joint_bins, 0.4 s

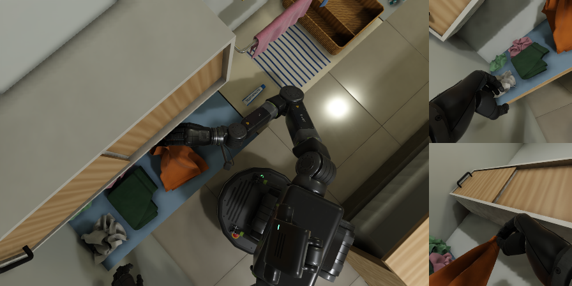R joints 44 48 -37 134 -7 -37 63, 521 -100 237, 80 43 -42, 38 19 91, 0, tips 15 48 120, 19 58 126, 4 55 125, -13 51 122, -28 52 109. L joints 72 93 -53 122 88 -54 12, 447 360 153, 13 -5 -99, -93 34 -14, 30, tips 15 -25 124, 21 -69 125, 4 -69 125, -12 -70 122, -27 -72 109. Torso joints 186. Base. Camera 339 -58 1179, 5 -11 -99, -90 -43 0

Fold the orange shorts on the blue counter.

121 137 137 117 134 182 137 0 128 128 128 128 128 128 128 128 128 128 128 128 128 128 128 128 128 128 128 128 128 128 78 128 128 128 128 128 128 128 128 128 128 128 128 128 128 128 128 128 128 128
